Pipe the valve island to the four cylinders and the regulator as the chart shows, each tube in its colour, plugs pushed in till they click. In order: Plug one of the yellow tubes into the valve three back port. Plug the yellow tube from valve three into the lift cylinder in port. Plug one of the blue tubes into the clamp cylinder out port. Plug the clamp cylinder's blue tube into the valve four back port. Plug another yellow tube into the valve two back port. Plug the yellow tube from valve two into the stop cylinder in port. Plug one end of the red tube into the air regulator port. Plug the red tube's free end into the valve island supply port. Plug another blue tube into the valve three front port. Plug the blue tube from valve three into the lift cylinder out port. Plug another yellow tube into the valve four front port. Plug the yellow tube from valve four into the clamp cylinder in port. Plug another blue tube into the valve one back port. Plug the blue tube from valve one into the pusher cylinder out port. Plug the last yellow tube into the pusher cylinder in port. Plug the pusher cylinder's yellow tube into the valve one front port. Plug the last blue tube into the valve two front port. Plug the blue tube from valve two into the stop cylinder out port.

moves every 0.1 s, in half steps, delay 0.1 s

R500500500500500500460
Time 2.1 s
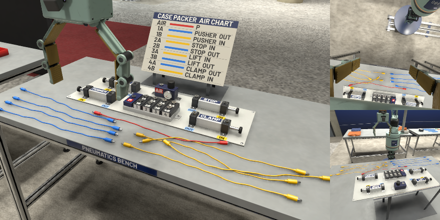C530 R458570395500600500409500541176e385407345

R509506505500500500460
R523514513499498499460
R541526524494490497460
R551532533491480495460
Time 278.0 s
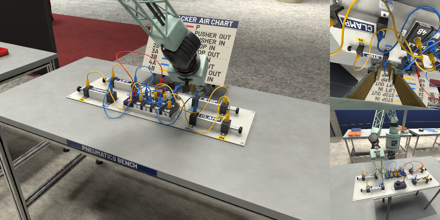C530 R535615499524570568406500533021e443478389

R497492489
R500498497
hold
hold
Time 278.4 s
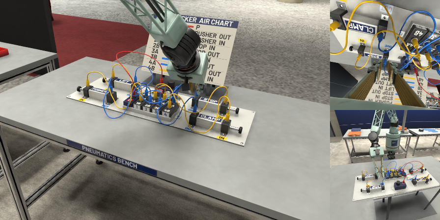C530 R534613497523570568405500533021e443476388

hold
R497488489
R490474475
R487458461
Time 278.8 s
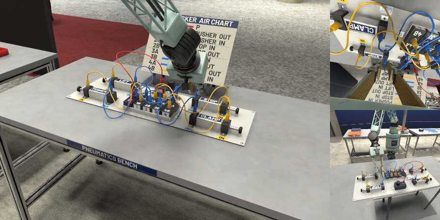C530 R534611495524570568406500533021e442473386

R483452454
R478442447
R473432440
R472428436
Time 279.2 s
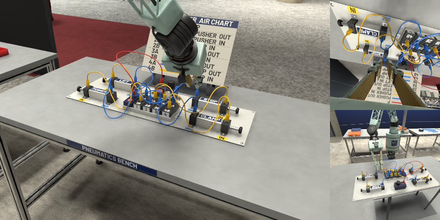C530 R530598483525569568406501533021e437459378

R472428436
R472434445
R477442451
R478452458
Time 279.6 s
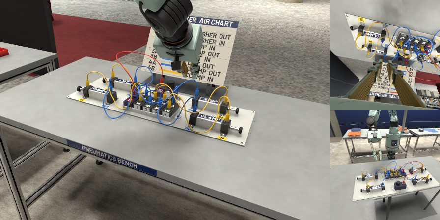C530 R524584471525569568406501533021e430445368

R482458464497498503500
R486466474
R489476479
R494486489
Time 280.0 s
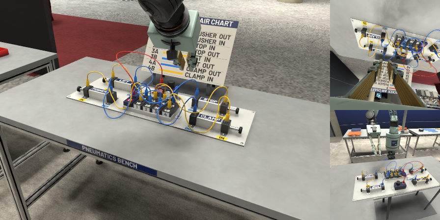C530 R521576465524570567406500533021e425438363

R498496496
hold
hold
hold
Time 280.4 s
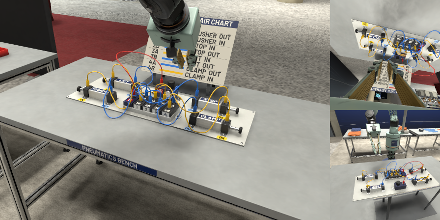C530 R521575464523570567405500533021e425438362

hold
hold
hold
hold
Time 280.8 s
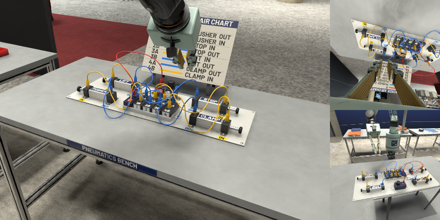C530 R521575464523570567405500533021e425438362

hold
hold
hold
hold
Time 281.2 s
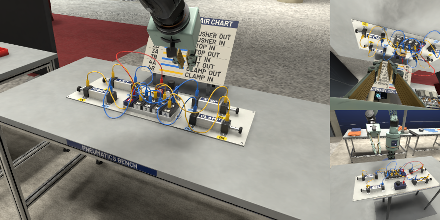C530 R521575464523570567405500533021e425438362

done
